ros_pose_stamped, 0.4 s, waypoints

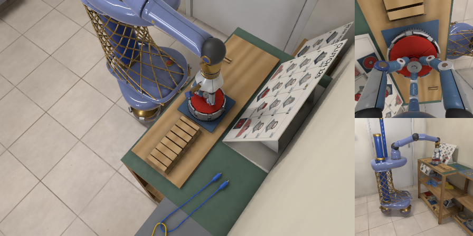R 601 -227 919, -1 -1 -100, -77 63 1, 25, tips 0 -19 146, 18 11 146, -18 11 146. Base. Camera 870 -659 1838, -29 29 -91, 78 63 -5
pose: {position: {x: 0.6006, y: -0.2273, z: 0.9188}, orientation: {x: 0.429, y: -0.903, z: 0.000, w: 0.008}}
gripper: {position: 0.0253}
thumb: {thumb_x: 0.0000, thumb_y: -0.0195, thumb_z: 0.1462}
index: {index_x: 0.0183, index_y: 0.0108, index_z: 0.1460}
middle: {middle_x: -0.0184, middle_y: 0.0106, middle_z: 0.1463}
base: {forward: 0.0000, left: 0.0000, turn_left: 0.000}

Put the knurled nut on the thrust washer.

pose: {position: {x: 0.6008, y: -0.2274, z: 0.9223}, orientation: {x: 0.429, y: -0.903, z: 0.000, w: 0.008}}
gripper: {position: 0.0107}
thumb: {thumb_x: 0.0000, thumb_y: -0.0074, thumb_z: 0.1406}
index: {index_x: 0.0038, index_y: 0.0025, index_z: 0.1385}
middle: {middle_x: -0.0025, middle_y: 0.0015, middle_z: 0.1383}
base: {forward: 0.0000, left: 0.0001, turn_left: 0.000}
